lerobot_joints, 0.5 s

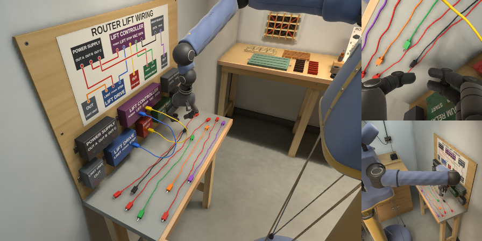R joints 90 33 -116 108 -71 -20 129, 721 -189 102, 18 -15 -97, 80 59 6, 24, tips 0 -24 159, 15 23 160, -15 23 160. Torso joints 868. Base. Camera 335 681 768, 33 -74 -58, -91 -40 0
{"j1.pos": 89.8, "j2.pos": 32.5, "j3.pos": -115.7, "j4.pos": 107.8, "j5.pos": -71.1, "j6.pos": -20.5, "j7.pos": 129.2, "grip.pos": 16, "thumb_x.pos": 0.0, "thumb_y.pos": -24.4, "thumb_z.pos": 158.6, "index_x.pos": 15.2, "index_y.pos": 22.6, "index_z.pos": 159.9, "middle_x.pos": -15.2, "middle_y.pos": 22.6, "middle_z.pos": 159.7, "t1.pos": 868.3, "forward.pos": 0.0, "left.pos": 0.0, "turn_left.pos": 0.0}

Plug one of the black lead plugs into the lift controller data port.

{"j1.pos": 85.6, "j2.pos": 30.5, "j3.pos": -115.1, "j4.pos": 101.0, "j5.pos": -73.7, "j6.pos": -17.5, "j7.pos": 147.8, "grip.pos": 16, "thumb_x.pos": 0.0, "thumb_y.pos": -24.3, "thumb_z.pos": 158.6, "index_x.pos": 15.2, "index_y.pos": 22.4, "index_z.pos": 159.8, "middle_x.pos": -15.2, "middle_y.pos": 22.5, "middle_z.pos": 159.8, "t1.pos": 868.1, "forward.pos": 0.2, "left.pos": 0.0, "turn_left.pos": 0.0}
